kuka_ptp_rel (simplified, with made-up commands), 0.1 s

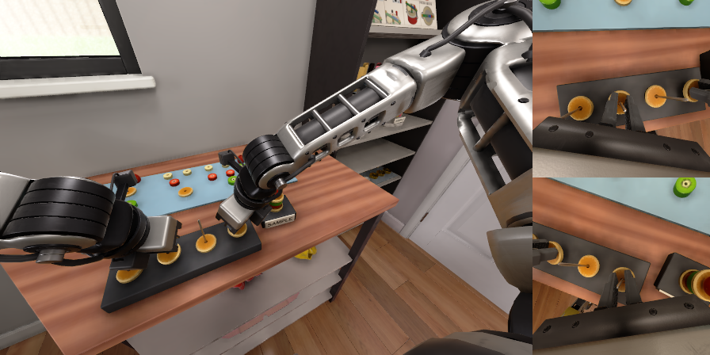R joints 122 32 -123 127 -101 49 62, 394 -60 66, 34 25 -91, 59 -81 0, 13. L joints 122 32 -122 132 -105 58 86, 385 85 66, 40 -12 -91, -28 -96 0, 13. Torso joints 319. Base. Camera 121 -31 387, 75 -28 -59, -35 -94 0

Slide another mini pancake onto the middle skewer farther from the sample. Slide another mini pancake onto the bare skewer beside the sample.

R: PTP_REL {A1 -0.61, A2 -0.13, A3 -0.23, A4 -0.01, A5 -0.99, A6 -0.13, A7 0.57}
R: GRIP(13.0)
L: PTP_REL {A1 -0.58, A2 -0.14, A3 -0.26, A4 -0.09, A5 -0.84, A6 -0.10, A7 0.40}
L: GRIP(13.4)
